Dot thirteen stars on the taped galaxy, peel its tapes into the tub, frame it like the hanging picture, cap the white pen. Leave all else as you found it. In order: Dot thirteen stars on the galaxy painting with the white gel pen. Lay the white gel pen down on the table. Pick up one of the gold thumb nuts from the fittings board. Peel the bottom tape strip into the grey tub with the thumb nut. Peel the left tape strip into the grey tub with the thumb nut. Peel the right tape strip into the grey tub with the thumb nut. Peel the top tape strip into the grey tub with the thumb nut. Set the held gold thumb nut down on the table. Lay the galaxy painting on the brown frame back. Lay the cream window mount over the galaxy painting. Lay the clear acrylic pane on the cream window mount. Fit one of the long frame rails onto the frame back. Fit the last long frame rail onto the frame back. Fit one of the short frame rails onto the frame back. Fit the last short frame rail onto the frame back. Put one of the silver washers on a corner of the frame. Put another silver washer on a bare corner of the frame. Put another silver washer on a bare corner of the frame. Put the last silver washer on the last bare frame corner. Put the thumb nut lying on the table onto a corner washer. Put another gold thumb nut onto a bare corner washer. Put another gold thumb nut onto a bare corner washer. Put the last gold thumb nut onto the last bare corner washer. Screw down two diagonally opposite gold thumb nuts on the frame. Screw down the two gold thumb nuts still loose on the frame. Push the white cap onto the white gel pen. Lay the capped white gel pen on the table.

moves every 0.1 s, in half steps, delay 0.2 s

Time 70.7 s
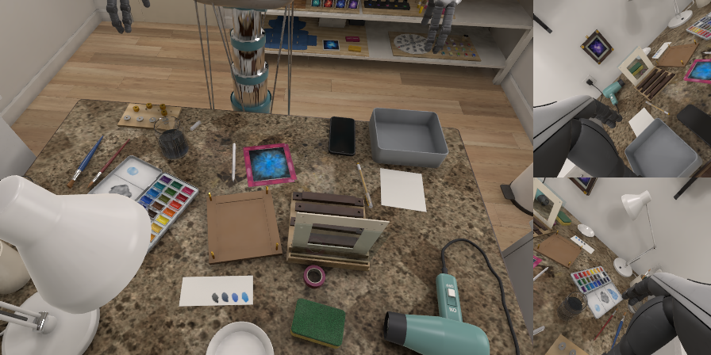C553 R425587435500600500482500402096t515488623i521606624m504606625e402591500 L593595428500600500518500598096t515512623i521394624m504394625e586580512

hold
R500504500 L500504500
R500516500e507518500 L500516500e510506507
R500532500e511538498 L500532500e515518510
R500546500e510550499 L500546500e512530510
R501556498e507550507 L500556500e507534512
R500554500e506550506 L500554500e505534508
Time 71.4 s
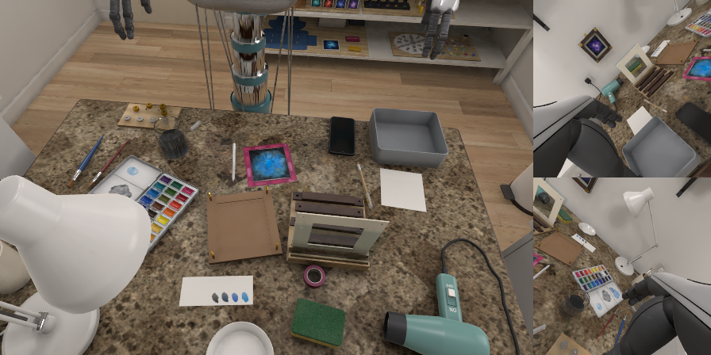C553 R425593435500600500483500402096t515488623i521606624m504606625e404598501 L593601428500600500518500598096t515512623i521394624m504394625e588583514

R500548500e506548502 L500548500e504534505
R500542500e507546497 L500542500500500500500e505534503
R500542500e509546497 L500540500e505534503
R498544499e516548498 L500542500e505534503
R499548497503500499500e514548497 L500544500e504534505
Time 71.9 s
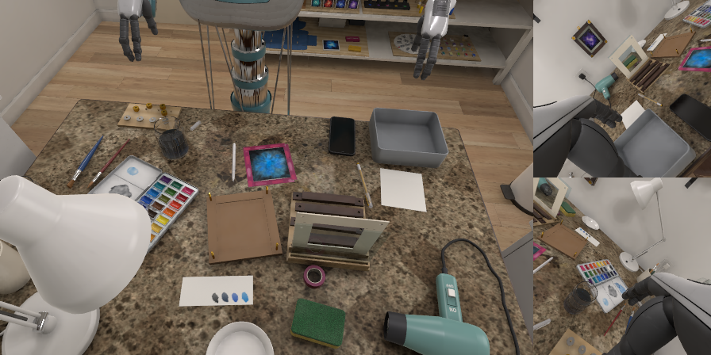C553 R425605435500600500483500402096t515488623i521606624m504606625e405608502 L593613428500600500518500598096t515512623i521394624m504394625e589591516

R499548497e507546493 L500540500e504532505
R499538497503500499500e502544482 L500528500e509528501
Re501526484 Le508514503
R500504500 L500502500
hold
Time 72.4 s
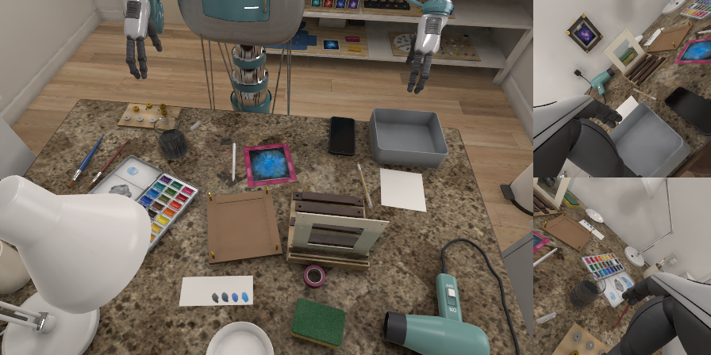C553 R425616434501600502483502402096t515488623i521606624m504606625e407622499 L593622428500600500518500598096t515512623i521394624m504394625e591600517

hold
hold
R501502498
Li499500500m500504500
Li498500500m500524497
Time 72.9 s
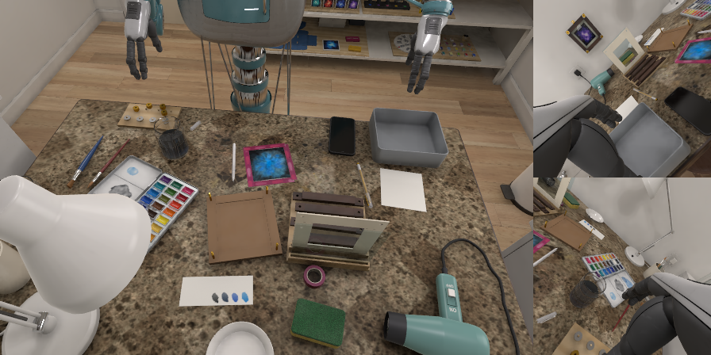C553 R425616434500600502483502402096t515488623i521606624m504606625e407622500 L593622428500600500518500598096t515512623i521394624m504394625e591600517

Li496500500m501550480
Li495500500m502554456
Lm501534457
Lm501512474
hold
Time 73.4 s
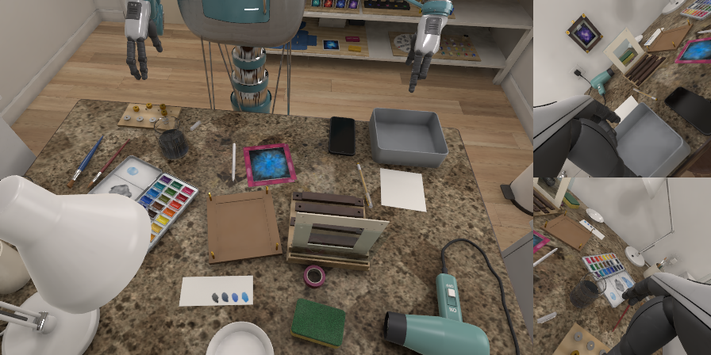C553 R425616434500600502483502402096t515488623i521606624m504606625e407622500 L593622428500600500518500598073t515512623i516395624m505454586e591600517

Lm501501495
Lt500499501i500503501
L480504494500506500500t500493501i500508501
L455510485500514500500t500489502i500513501
L424516474500526500500t500487501
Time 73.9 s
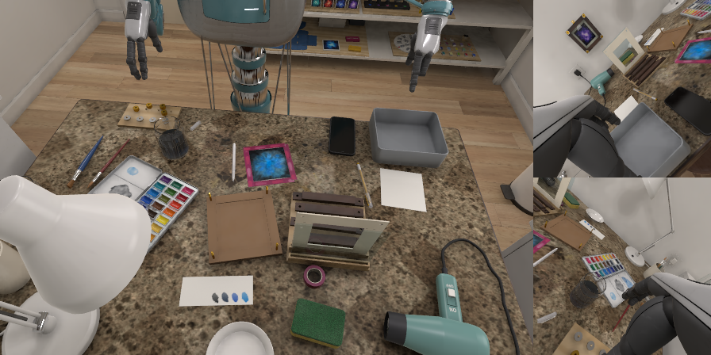C553 R425616434500600502483502402096t515488623i521606624m504606625e407622500 L592623428500600500519500598068t515511623i515400626m507456575e591600517

L400522466500534500500t500490501i500505498
L385526464500538500500t500495499i500506490
L382526464499540502500t500498497i500510483
L382526464499540502500t500494492i501510484
L382526462499538502500t500490485i501509491
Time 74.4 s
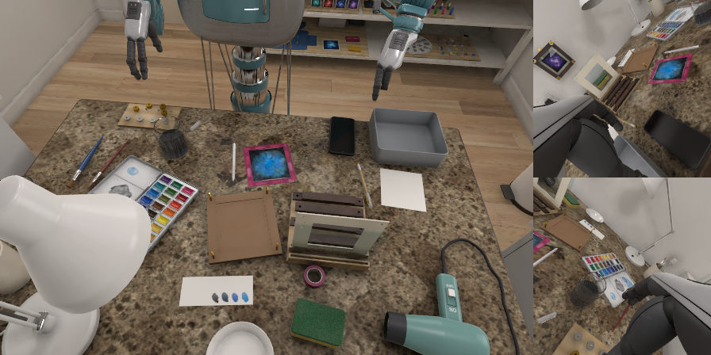C553 R425616434500600502483502402096t515488623i521606624m504606625e407622500 L566628419501600500548500588044t515496625i516418617m507456575e593601506

L382526462499538502500t500490484i501510497e482520414
L382526462499540502500t501490488i501510499e468526410
L382526462499540502500t501489495i501505500e454526409
L382526462500540500500t501490498i500504500e443526411
L382526462500540500500t500495500i500501500e432524413
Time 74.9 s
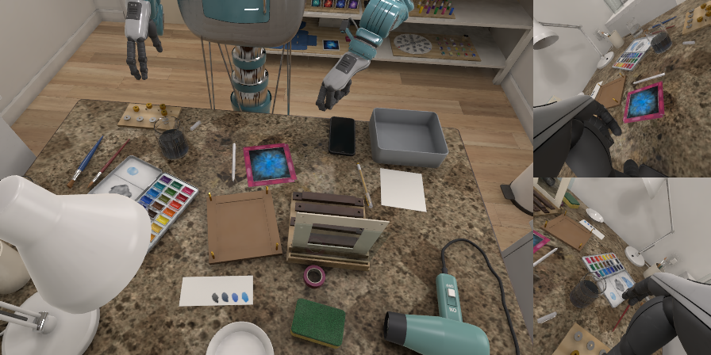C553 R425616434500600502483502402096t515488623i521606624m504606625e407622499 L535635409501600500575500566021t516481607i517432608m507456575e588606483

L382526462501540503500t500496498i501508496m500500498e423520417
L382524462501538503500t500503500i500502500m500500499e418514421
L381524463499538502500t501498500i500500501e411508423
L381524463499540502500t501497501
L384526463499540502500
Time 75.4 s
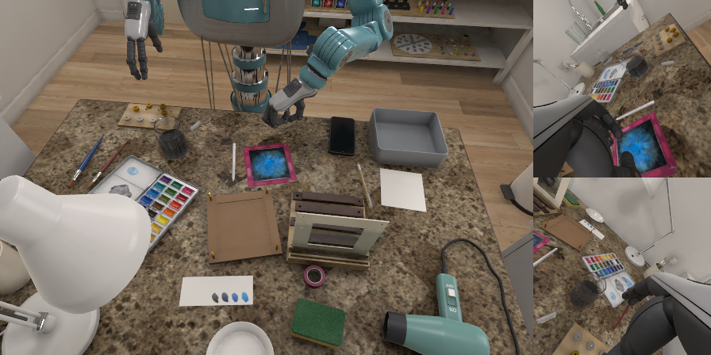C553 R425616434500600502483502402096t515488623i521606624m504606625e407622500 L504642398500600500594499535014t517475606i518436607m507456574e567611460

L390538464499536502500t500494498i501507497m500500499
L401552469499532502500t500499500i500499500m500500501
L435560479500520500500i500498500
L475562491498508499500
L498544499
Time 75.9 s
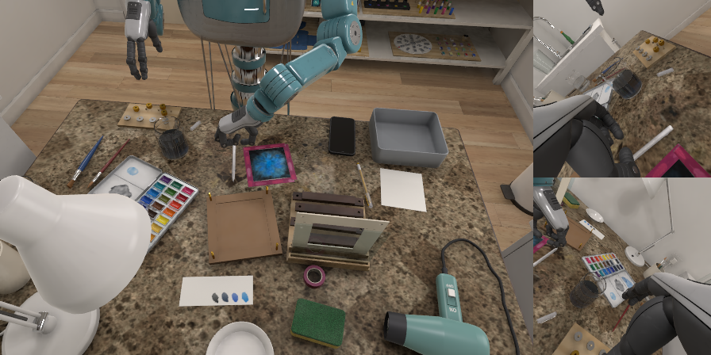C553 R425616434500600502483502402096t515488623i521606624m504606625e407622500 L478654389500600501600500505009t518470606i518436607m507456574e543606445

hold
hold
hold
L501512498
L502526501
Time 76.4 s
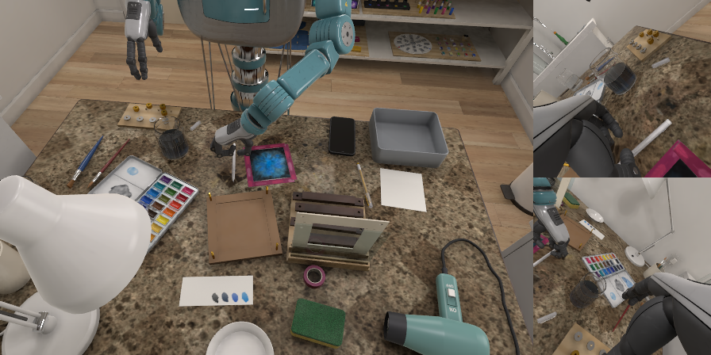C553 R425616434500600502483502402096t515488623i521606624m504606625e407622500 L477659389500600500600500504011t518471607i518435607m507456575e542607445

L501534503501500503500
L500536500
L500528500
L500514500
L500506500
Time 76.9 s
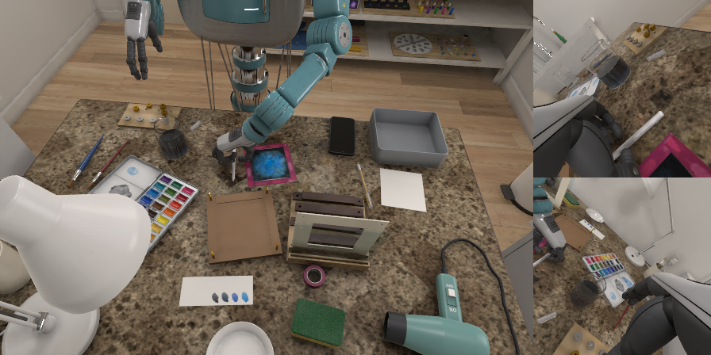C553 R425616434500600502483502402096t515488623i521606624m504606625e407622500 L477667389499600500600501504011t518471607i518435607m507456575e540607446

L500502500
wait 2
Lt500497500i500502501
Lt500495500i500504501
Li500505500
Li500505500
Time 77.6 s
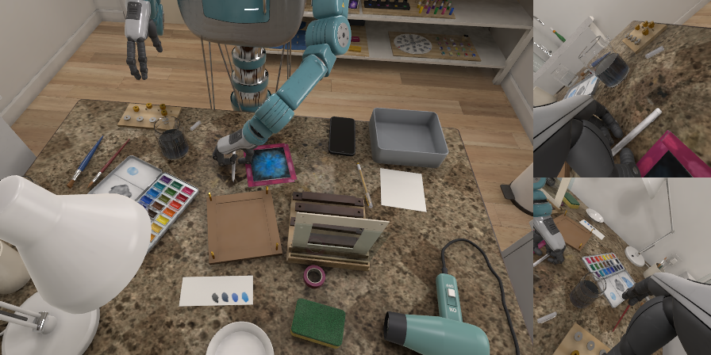C553 R425616434500600502483502402096t515488623i521606624m504606625e407622500 L477668389499600500600501504007t518469607i518436608m507456575e539607446

Li501505500
Lt500499500i501505500
Lt500498500i501505500
Lt500497500i500505500
Lt500499500i500501500
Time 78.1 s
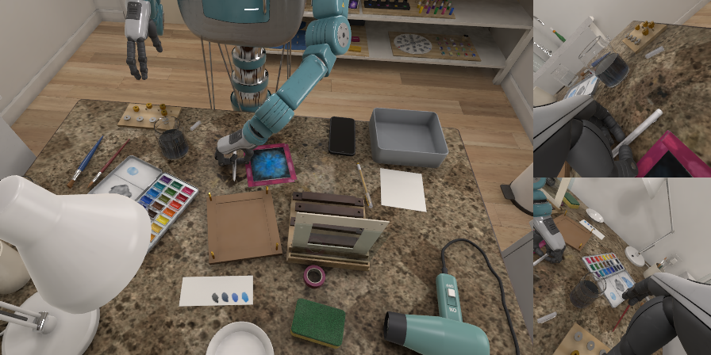C553 R425616434500600502483502402096t515488623i521606624m504606625e407622500 L477668389499600500600501504000t518465607i519444608m507456575e539607446

Lt500500499i500501499m500500499
Lt501498498i501503498m500500497
hold
Lt500497498i500504498m500500497
Lt500497499m500500497
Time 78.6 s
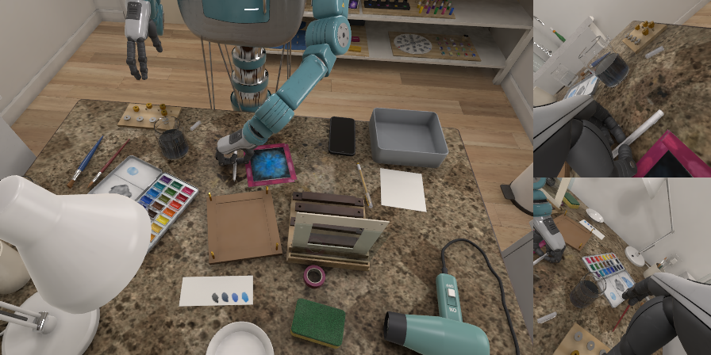C553 R425616434500600502483502402096t515488623i521606624m504606625e407622500 L477668389499600500600501504000t518465606i519446608m507456572e539607446

Lm500500497
L500498500t500495498i501505498m500500497
L500486500t501490495i502510495m500500497
L500474500500498500500t502484491i503515490m500500497
L504458500505494503500t502483490i503516488m500500497
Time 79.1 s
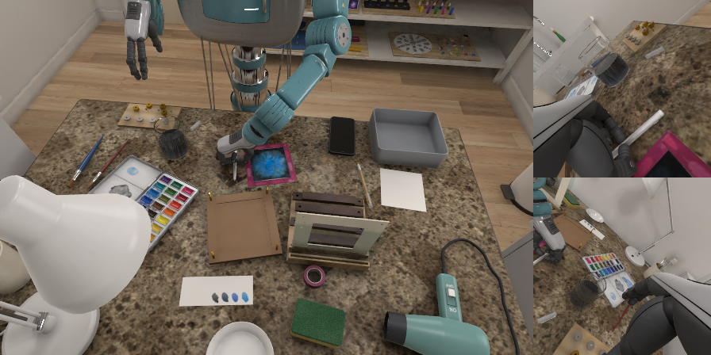C553 R425616434501600502483502402096t515488623i521606624m504606625e407622500 L477667389499600500600501504000t518464606i519446608m507456568e540607446

L512448503513488509500t502483490m500500497
L525454509529476518500i503516488
L536468514542464527500m500499498
L543478514549458532500
L545486515550456533500
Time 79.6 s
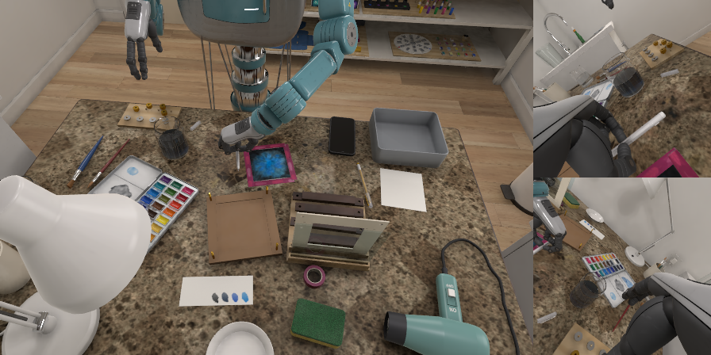C553 R425616434501600502483502402096t515488623i521606624m504606625e407622500 L481656391489598514598509518000t517463606i519447608m507456564e544608447

L544492517551456531500
L543494518551456531500
L545494519550456533500
L544496521550456533500
L542496523550456533500
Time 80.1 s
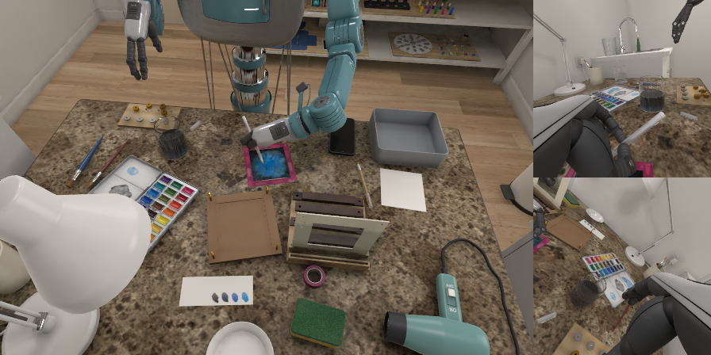C553 R425616434501600502483502402096t515488623i521606624m504606625e407622500 L491652397450575542577517561000t517463606i519447608m507455563e553613456

L542496523549458532500
L535496520540466526500
L525498514530474520500
L512498508517486511500
hold
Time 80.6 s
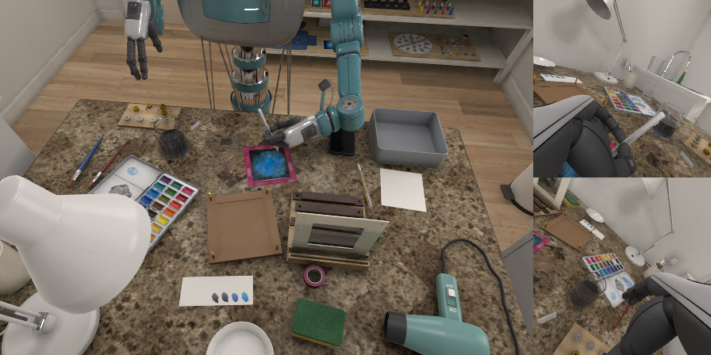C553 R425616434501600502483502402096t515488623i521606624m504606625e407622500 L500649403416537541544501590000t517463606i519447608m507455563e558620474

hold
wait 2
L496508500
L493516500
L494520501
L497518501
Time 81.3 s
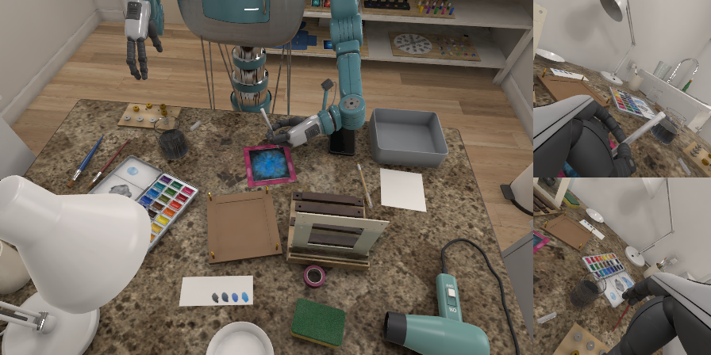C553 R425616434500600502483502402096t515488623i521606624m504606625e407622500 L500650403415534540543500590000t517463606i519447608m507455563e557620474

L500504500
L500490496
L496488476
L490496460
L490508467t503484491i504517487
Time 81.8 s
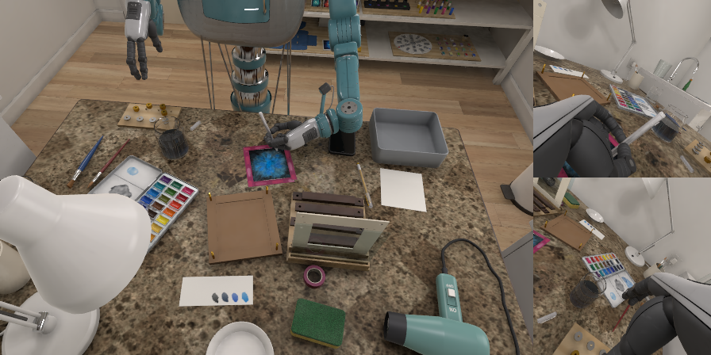C553 R425616434500600502483502402096t515488623i521606624m504606625e407622500 L500652403415534540543500590000t517463606i519447608m507455563e556620474

L496514488
L500504500
L502490497
L516488479
L527496465
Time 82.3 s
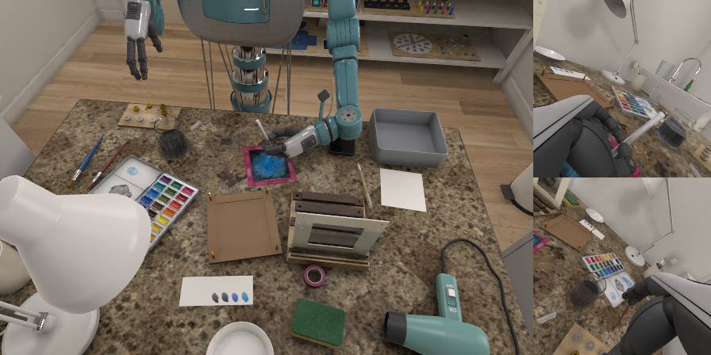C553 R425616434500600502483502402096t515488623i521606624m504606625e407622500 L498652397415534540543500590000t518463606i519447608m507455563e554618467

R500500500 L522508474
L509514489
L500502500
L499490497
L499490476
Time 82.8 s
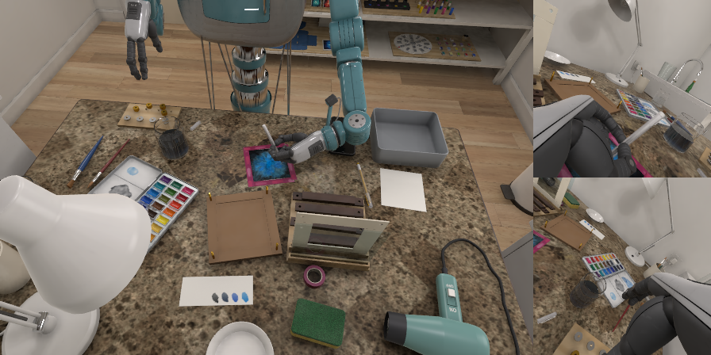C553 R425616434500600502483502402096t515488623i521606624m504606625e407622500 L502653392415534540543500590000t518463606i519447608m507455563e555616461

L498496456
L498506463
L498514484
L499504497
L496490502498500499500
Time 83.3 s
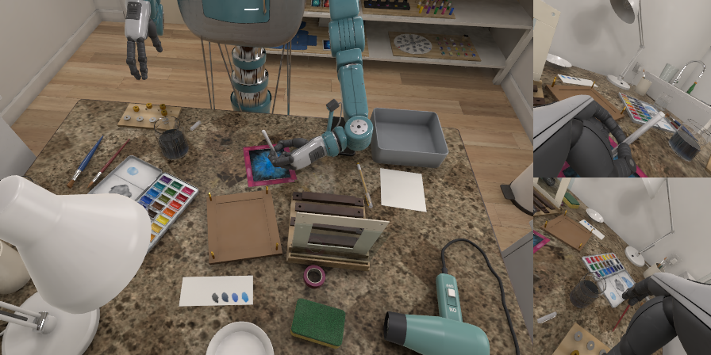C553 R425616434500600502483502402096t515488623i521606624m504606625e407622500 L502652385415534540543500590000t518463606i519447608m507455563e552611453

L479490510
L462496518
L469508515
L488514507
L500504500
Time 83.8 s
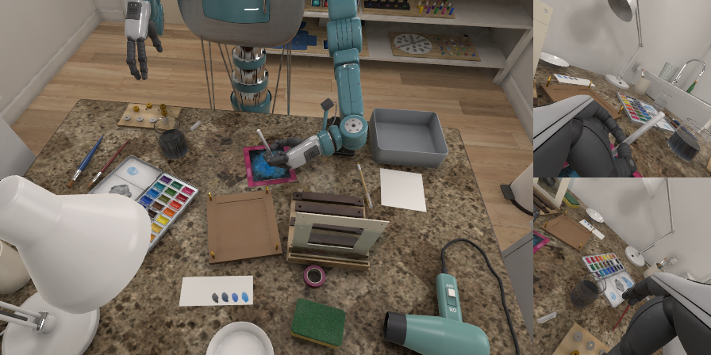C553 R425616434500600502483502402096t515488623i521606624m504606625e407622500 L497651388415535540543500590000t518463606i519447608m507455563e551614457

L500488500
L500488500
hold
hold
L485500479
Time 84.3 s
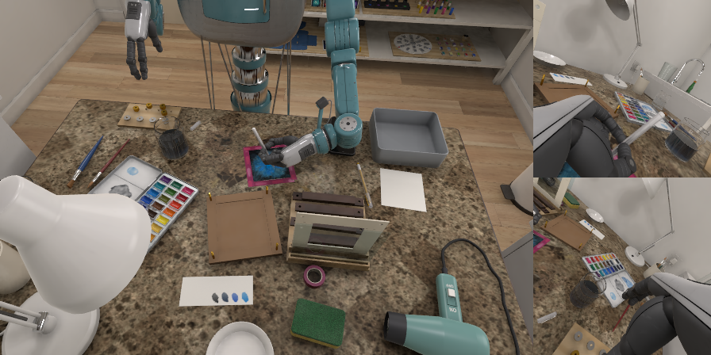C553 R425616434501600502483502402096t515488623i521606624m504606625e407622500 L496651388415535540543500590000t518463606i519447608m507455563e551614458

L471502460502500501500
L476510468
L490516489
L500504500
L497488501
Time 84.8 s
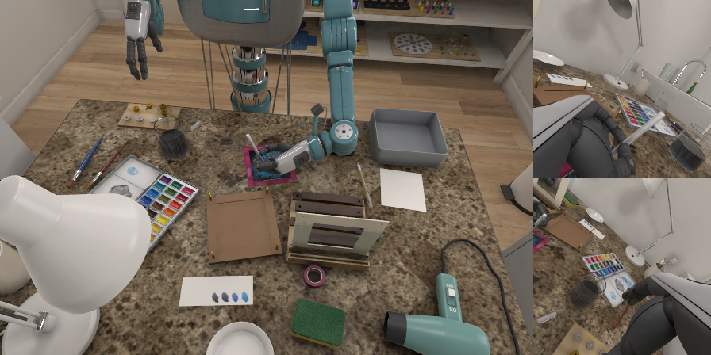C553 R425617434501600502483502402096t515488623i521606624m504606625e407622500 L492653382415534541543500590000t518463606i519447608m507455563e546609449

L475490505t502484492i504517486
L456496509
L464508508
L486514503
L498504499
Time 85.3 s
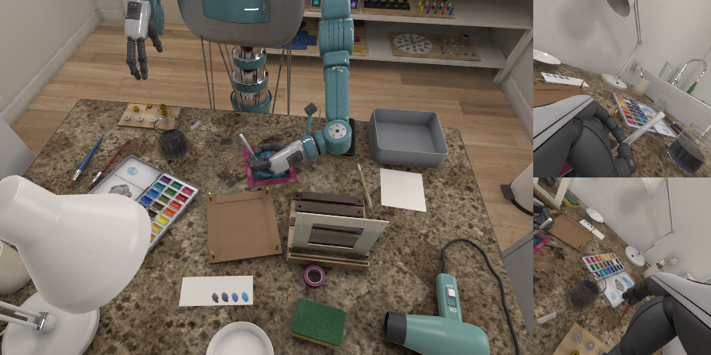C553 R425616434500600502483502402096t515488623i521606624m504606625e407622500 L488651383415534540543500590000t518463606i519447608m507455563e545611451

L502490504
L510490525
L515496543
L512508534
L504512512
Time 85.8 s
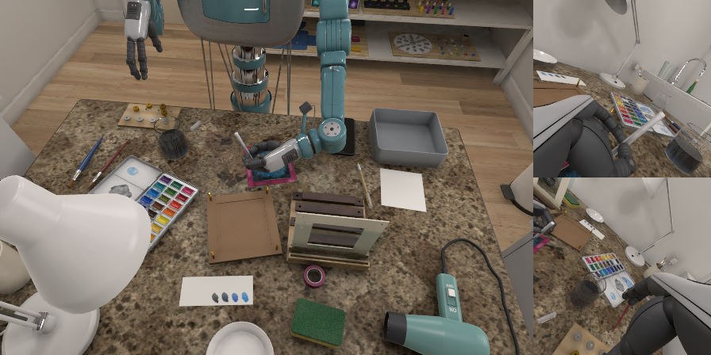C553 R425616434501600502483502402096t515488623i521606624m504606625e407622500 L486651386415534540543500590000t518463606i519447608m507455563e545613454

L500502500
L504490500
L523490512
L536496521
L529508518
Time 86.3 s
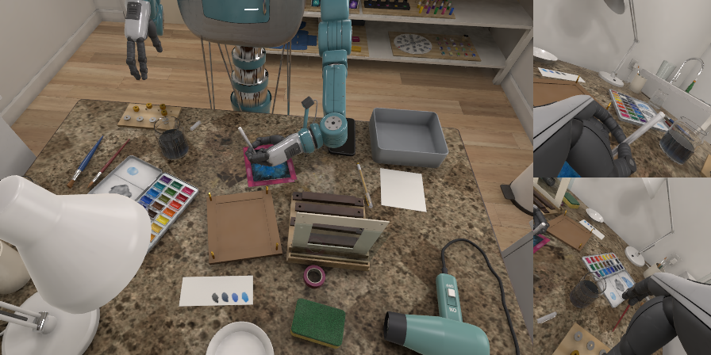C553 R425616434501600502483502402096t515488623i521606624m504606625e407622500 L489651390415534540543500590000t518463606i519447608m507455563e548616461

L512514508
L500504500
L498488499
hold
L500496500
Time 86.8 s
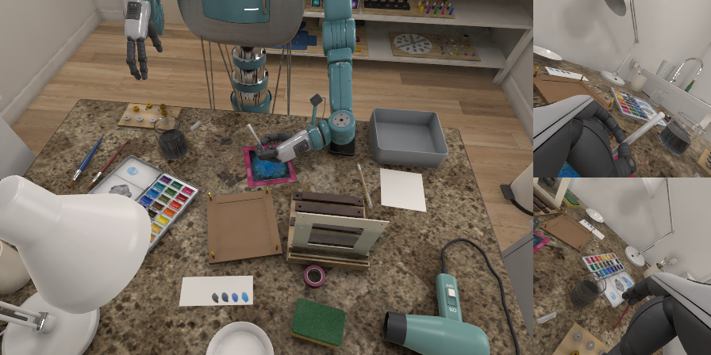C553 R425616434501600502483502402096t515488623i521606624m504606625e407622500 L493653393415534540543500590000t518463606i519447608m507455563e550617463

hold
hold
L481500504
L462498507e494504506
L454500508e498502506
L457502508e501500503
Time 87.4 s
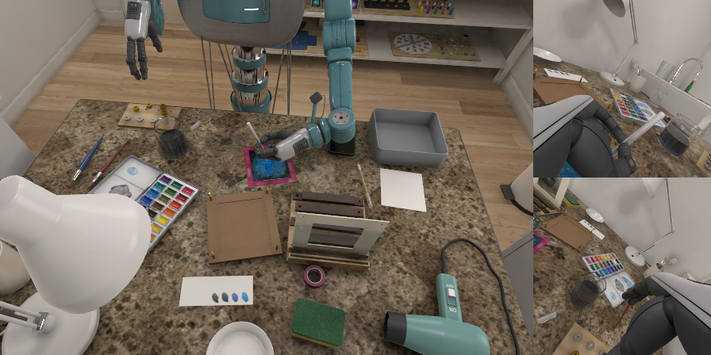C553 R425616434500600502483502402096t515488623i521606624m504606625e407622500 L491651394415534540543500590000t518463606i519447608m507455563e550618464

L472508506e500498500
L489512502e502498497
L500504500e506498499
L502490504
L504488524
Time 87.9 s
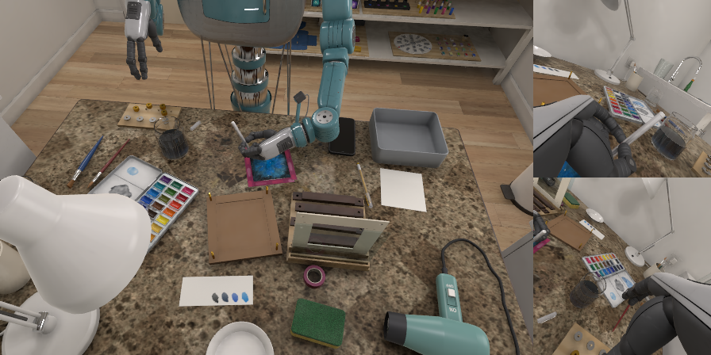C553 R425617434500600502483502402096t515488623i521606624m504606625e407622500 L483653395415534540543500590000t518463606i519447608m507455563e550618464

L506498542
L507508533
L504514512499500502500
L500502500
L502490497t502485493i504518485
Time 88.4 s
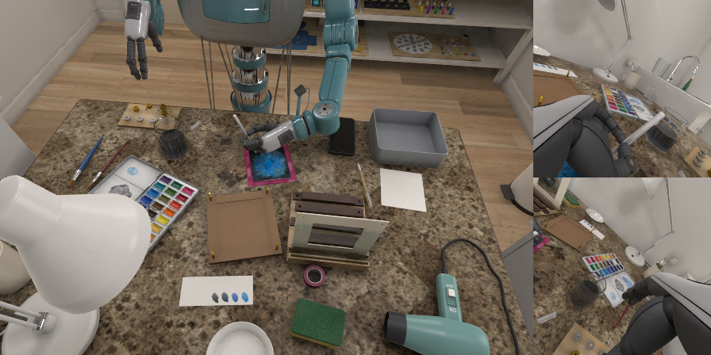C553 R425616434501600502483502402096t515488623i521606624m504606625e407622500 L484652401415534540543500590000t518463606i519447608m507455563e553620470

L520488487
L534496477
L526508481
L509514494
L500504500
